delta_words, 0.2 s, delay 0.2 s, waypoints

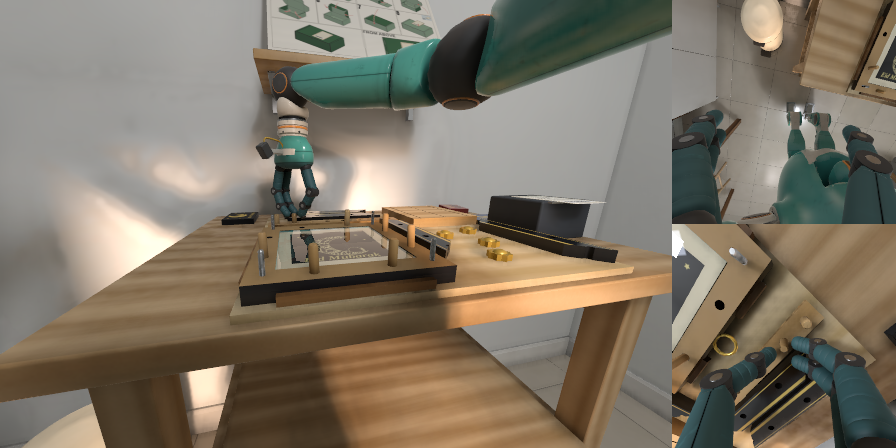R -86 78 475, 0 100 -1, -84 0 55, 16, tips 0 -17 145, 12 16 147, -12 16 147. L -278 -143 85, 0 100 0, 93 0 37, 126, tips 0 75 145, 12 -74 147, -12 -74 147. Base. Camera 926, 0 22 97, 100 0 0

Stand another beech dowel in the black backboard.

R down 5 tipaway 0 close 6t500505500i500494500m500495500 L right 1 B499500500
